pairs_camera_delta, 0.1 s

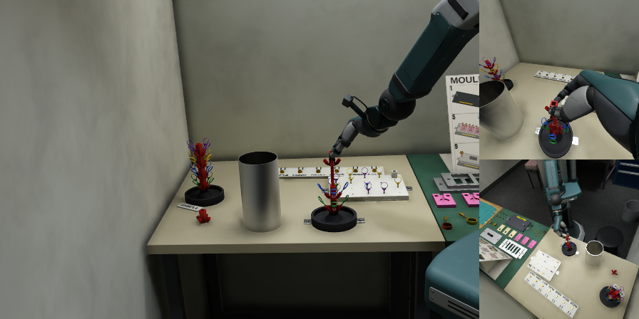R 235 -18 1361, -56 72 40, 23 -33 92, 3, tips 16 34 124, 16 60 125, 7 44 64. Base. Camera 653, -8 -94 -34

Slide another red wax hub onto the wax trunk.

position x=+2 y=+24 z=+7 rotation rx=+0.2 ry=+0.1 rz=+1.2 grip=-3 thumb thumb_x=+0 thumb_y=+5 thumb_z=-1 index index_x=+1 index_y=-5 index_z=-1 middle middle_x=+0 middle_y=+0 middle_z=+0 | base forward=+0 left=+0 turn_left=+0.0
